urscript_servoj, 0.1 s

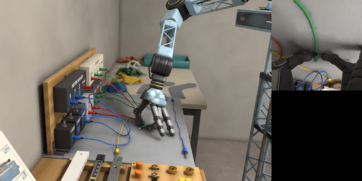R joints 55 101 53 113 -131 46 -45, 619 36 5, 26 20 -94, -54 84 3, 23, tips 0 -24 157, 30 126 155, 0 22 160, -30 123 159. Torso joints 838. Base. Camera 880 1143 529, -18 -94 -30, -98 18 4
servoj([0.9576, 1.7552, 0.9218, 1.9793, -2.2935, 0.8011, -0.7870])
rq_move(216)
set_thumb([0.000, -0.024, 0.157])
set_index([0.030, 0.126, 0.155])
set_middle([0.000, 0.022, 0.160])
set_ring([-0.030, 0.123, 0.159])
set_torso([0.838])
set_base([0.000, 0.000, 0.0000])

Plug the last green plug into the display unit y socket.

servoj([0.9532, 1.7596, 0.9225, 1.9789, -2.3075, 0.8091, -0.7786])
set_index([0.030, 0.124, 0.156])
set_middle([0.000, 0.022, 0.161])
set_ring([-0.030, 0.126, 0.156])
set_base([0.000, 0.000, 0.0002])
